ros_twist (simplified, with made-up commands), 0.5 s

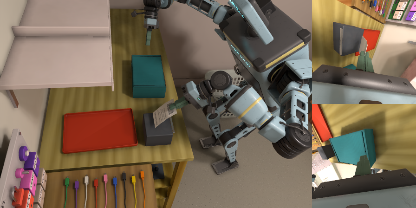R 556 -265 139, 21 46 -86, -17 -85 -50, 0. L 611 206 177, 75 -16 -64, 63 -13 77, 0. Base. Camera 960 790 936, -28 -60 -74, -94 33 9

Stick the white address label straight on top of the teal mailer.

right_twist: {linear: {x: 0.000, y: 0.000, z: 0.000}, angular: {x: 0.00, y: 0.00, z: 0.00}}
right_gripper: {position: 0.000}
left_twist: {linear: {x: 0.000, y: 0.001, z: 0.002}, angular: {x: 0.00, y: 0.00, z: 0.00}}
left_gripper: {position: 0.000}
cmd_vel: {linear: {x: 0.000, y: 0.000}, angular: {z: 0.000}}
